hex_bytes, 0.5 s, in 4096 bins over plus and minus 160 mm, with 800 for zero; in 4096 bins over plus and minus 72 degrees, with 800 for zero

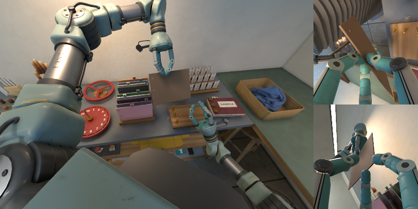R 193 422 365, -40 -73 55, -34 68 65, 26, tips 0 -21 147, 18 10 146, -18 10 146. L 31 292 435, 16 80 -58, -33 59 74, 0, tips 0 8 146, 5 -4 145, -5 -4 145. Base. Head 28 48. Camera 623, 0 75 66, 100 0 0

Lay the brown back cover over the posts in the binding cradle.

800800800800800800D1780080080080080080080080080077577289586D7FD7D7BF2800800800800800800800800800800800800800800
